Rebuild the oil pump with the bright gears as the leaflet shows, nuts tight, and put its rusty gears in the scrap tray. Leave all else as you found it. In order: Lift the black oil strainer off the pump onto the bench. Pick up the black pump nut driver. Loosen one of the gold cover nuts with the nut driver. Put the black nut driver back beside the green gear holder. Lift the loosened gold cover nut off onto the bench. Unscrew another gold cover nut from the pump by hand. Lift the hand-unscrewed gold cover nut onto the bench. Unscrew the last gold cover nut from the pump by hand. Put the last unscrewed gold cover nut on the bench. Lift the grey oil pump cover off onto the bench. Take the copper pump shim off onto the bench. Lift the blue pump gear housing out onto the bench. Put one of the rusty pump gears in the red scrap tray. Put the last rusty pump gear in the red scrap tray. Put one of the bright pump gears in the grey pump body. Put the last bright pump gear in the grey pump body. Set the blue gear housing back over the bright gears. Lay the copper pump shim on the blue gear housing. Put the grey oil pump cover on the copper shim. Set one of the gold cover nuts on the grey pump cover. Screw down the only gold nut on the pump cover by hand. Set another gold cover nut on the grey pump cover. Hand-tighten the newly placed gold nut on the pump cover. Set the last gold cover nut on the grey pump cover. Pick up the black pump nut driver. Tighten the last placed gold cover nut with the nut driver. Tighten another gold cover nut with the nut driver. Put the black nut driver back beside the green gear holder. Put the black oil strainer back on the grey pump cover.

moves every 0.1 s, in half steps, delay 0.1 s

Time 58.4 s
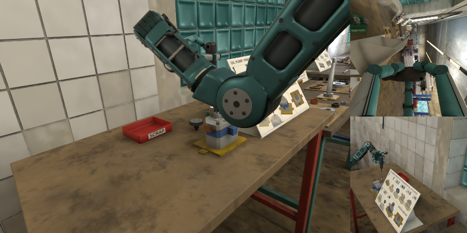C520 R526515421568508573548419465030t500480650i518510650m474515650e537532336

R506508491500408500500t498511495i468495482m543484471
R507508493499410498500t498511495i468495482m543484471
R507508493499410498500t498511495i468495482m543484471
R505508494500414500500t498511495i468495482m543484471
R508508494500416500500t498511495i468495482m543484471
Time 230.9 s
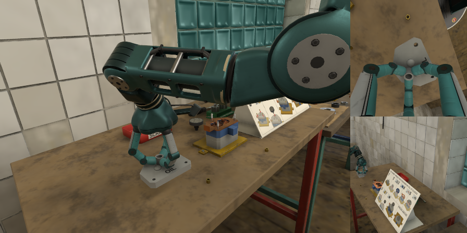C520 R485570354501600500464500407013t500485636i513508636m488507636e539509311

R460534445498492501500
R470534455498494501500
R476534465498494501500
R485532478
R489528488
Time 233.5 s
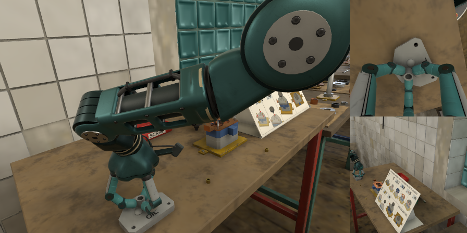C520 R476585342500600499469500405018t500482636i515509637m486508636e530504308

Rt500494500i508504500m493504500
Ri505503500
hold
hold
Ri499500500
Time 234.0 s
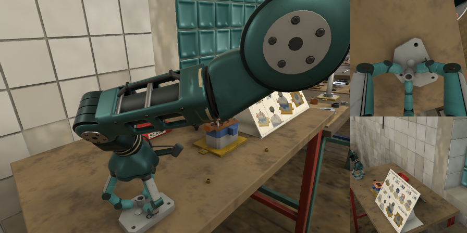C520 R476585342500600499469500405032t500476636i522512637m479512636e530504308

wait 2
R500486500
R501472502t500503500i498499500m502499500
R506464505t500502499i497498498m503498498
R516464516t500506497i491495495m509495495
R527464537t500499500i499499500m501499500
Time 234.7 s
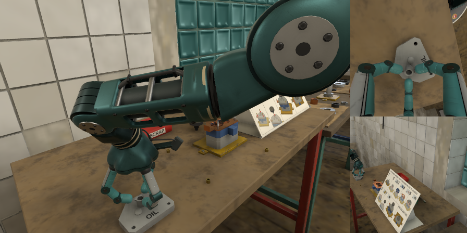C520 R477579343500600500469500405028t500478636i519511636m481511635e534507308

R543468556t500504499i494497498m505497498
R554468572500496500500t500499502i503502503m497502503
R562470581500488500500m498501502
R566470586500474500500
R567470588502464499500
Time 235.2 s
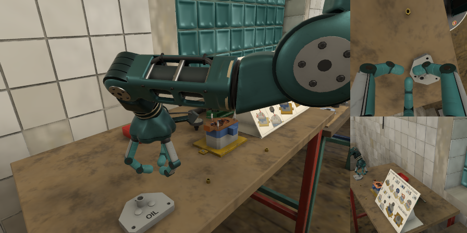C520 R489571359500600499475499403024t500479636i517510636m482510636e545511313

R567470588502458499500
R567472588502456499500
R567476588500458500500
R568476589501464502500
R564480584501474502500
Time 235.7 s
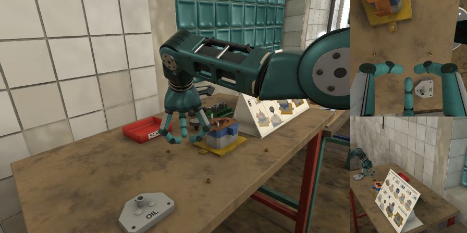C520 R506564381500600499510499401025t500479636i518511637m482510636e555513319

R560486578502484499500
R550494567502494499500
R541504554
R526514535
R515524519
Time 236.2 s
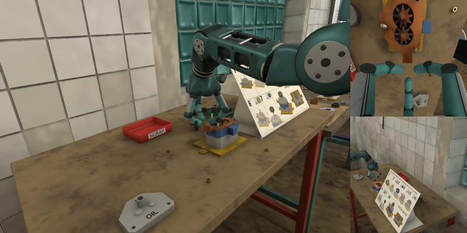C520 R520562399500600500520500402025t500479636i518511637m482510636e558511326

R506528505
R503528501
R500522500
R499518498t500503500i497499500m502499500
Rt500505500i496497500m504498500
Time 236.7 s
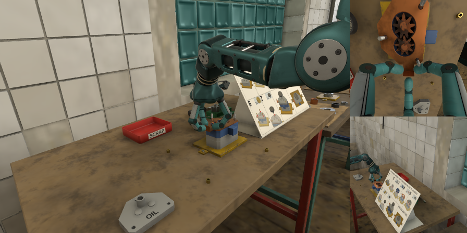C520 R521569400500600500520500402025t500479636i518511637m482510636e558511326

R500504500
Rt500504500i496498500m504498500
Rt500504500i496498500m504498500
Ri496498500m504498500
Rt500504500i496498500m504498500
